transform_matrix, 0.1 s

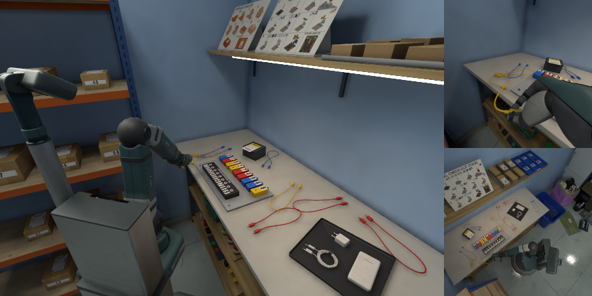R 541 85 93, 31 48 -82, 86 -51 3, 2, tips 16 33 125, 16 56 126, 7 45 63. Base. Camera -438 -438 742, 86 25 -45, 26 -96 -3
matrix: 0.403 0.862 0.308 0.541 0.716 -0.507 0.480 0.085 0.570 0.027 -0.821 0.093; gripper: 0.002; thumb: 0.016 0.033 0.125; index: 0.016 0.056 0.126; middle: 0.007 0.045 0.063
base: 0.000 0.000 0.000

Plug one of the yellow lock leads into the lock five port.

matrix: 0.408 0.862 0.301 0.510 0.714 -0.507 0.482 0.081 0.568 0.018 -0.823 0.099; gripper: 0.000; thumb: 0.017 0.051 0.119; index: 0.019 0.040 0.119; middle: 0.007 0.045 0.062
